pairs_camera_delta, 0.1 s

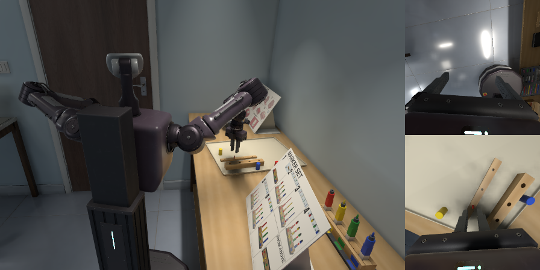R 178 80 1379, -2 91 41, 73 30 -62, 21. L -592 101 1446, -2 91 41, 99 9 -14, 110. Base. Camera 706, 2 -91 -41

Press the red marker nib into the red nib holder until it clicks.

R: position x=+2 y=+0 z=+0 | L: position x=+0 y=+0 z=+0 rotation rx=+0.0 ry=+0.0 rz=+0.1
